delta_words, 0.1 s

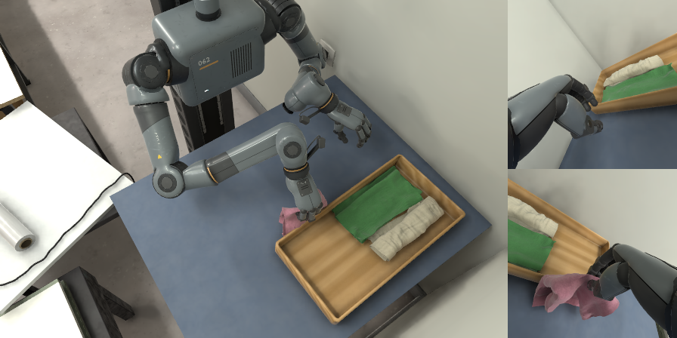R 135 994 449, -1 100 5, 39 4 -92, 0, tips 15 45 120, 25 59 125, 6 60 125, -13 53 121. L 289 995 674, 28 95 -14, -87 32 38, 29, tips 16 -24 124, 26 -70 125, 6 -70 125, -15 -70 121. Base. Camera 1938, -1 87 50, 100 1 0

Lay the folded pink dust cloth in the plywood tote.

R right 7 down 7 near 9 tipaway 2 cw 2 tipleft 1t506522489i498483493m500490496r500500500 L right 0 close 1t500500500i500500500m500500500r500500500 B500500500
